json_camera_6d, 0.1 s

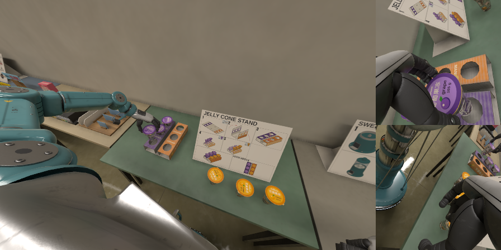R 423 326 300, 12 74 66, -89 -21 40, 42, tips 15 8 118, 15 86 118, 6 44 74. L -214 28 699, 0 71 71, -99 12 -12, 65, tips 15 -7 124, 21 -88 125, 4 -86 125. Base. Head 33 45. Camera 676, 0 -70 -71
{"right": {"position": [0.423, 0.326, 0.300], "rotation": [-0.433, 0.642, -0.633, -0.893, -0.208, 0.400], "gripper": 0.042, "thumb": [0.015, 0.008, 0.118], "index": [0.015, 0.086, 0.118], "middle": [0.006, 0.044, 0.074]}, "left": {"position": [-0.214, 0.028, 0.699], "rotation": [0.172, 0.698, -0.695, -0.985, 0.120, -0.124], "gripper": 0.065, "thumb": [0.015, -0.007, 0.124], "index": [0.021, -0.088, 0.125], "middle": [0.004, -0.086, 0.125]}, "base": [0.000, 0.000, 0.000], "head": [0.568, 0.789]}

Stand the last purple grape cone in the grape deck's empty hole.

{"right": {"position": [0.423, 0.326, 0.300], "rotation": [-0.433, 0.642, -0.633, -0.893, -0.208, 0.400], "gripper": 0.042, "thumb": [0.015, 0.008, 0.118], "index": [0.015, 0.086, 0.118], "middle": [0.006, 0.044, 0.075]}, "left": {"position": [-0.215, 0.053, 0.725], "rotation": [0.172, 0.699, -0.694, -0.985, 0.119, -0.125], "gripper": 0.050, "thumb": [0.015, -0.019, 0.124], "index": [0.021, -0.080, 0.125], "middle": [0.004, -0.083, 0.124]}, "base": [0.000, 0.000, 0.000], "head": [0.568, 0.789]}
